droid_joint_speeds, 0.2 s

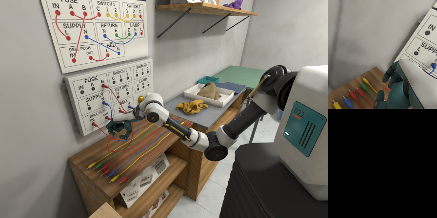R joints 28 7 105 3 -76 20, 602 -265 970, 33 14 -93, 92 -28 28, 9, tips 18 30 106, 18 64 107, 6 43 74, -10 40 66, -21 39 59. Torso joints 339. Base. Camera 423 307 1404, -4 -88 -47, -100 4 0

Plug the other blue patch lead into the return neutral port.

[-0.18, -0.06, -0.16, -0.11, 0.16, 1.02, 0.90, 0.000, 0.000, 0.000, 0.000, 0.000, 0.000, 0.000, 0.000, 0.000, 0.000, 0.000, 0.000, 0.000, 0.000, 0.000, 0.000, 0.000, 0.000, 0.00]
